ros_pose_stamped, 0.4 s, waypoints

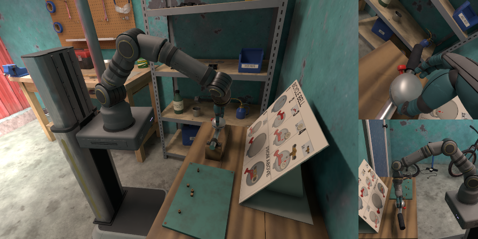R 519 -6 114, 0 -1 -100, 20 98 -1, 60, tips 12 3 105, 20 76 106, 5 76 106. Base. Camera 479 -676 506, -16 85 -50, 99 15 -7
pose: {position: {x: 0.5194, y: -0.0059, z: 0.1144}, orientation: {x: 0.102, y: 0.995, z: -0.004, w: 0.003}}
gripper: {position: 0.0604}
thumb: {thumb_x: 0.0125, thumb_y: 0.0029, thumb_z: 0.1047}
index: {index_x: 0.0199, index_y: 0.0760, index_z: 0.1055}
middle: {middle_x: 0.0053, middle_y: 0.0757, middle_z: 0.1057}
base: {forward: 0.0000, left: 0.0000, turn_left: 0.000}

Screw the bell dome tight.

pose: {position: {x: 0.5197, y: -0.0079, z: 0.1124}, orientation: {x: -0.044, y: 0.999, z: 0.001, w: 0.000}}
gripper: {position: 0.0605}
thumb: {thumb_x: 0.0126, thumb_y: 0.0022, thumb_z: 0.1047}
index: {index_x: 0.0200, index_y: 0.0755, index_z: 0.1055}
middle: {middle_x: 0.0043, middle_y: 0.0751, middle_z: 0.1057}
base: {forward: 0.0003, left: 0.0002, turn_left: 0.000}
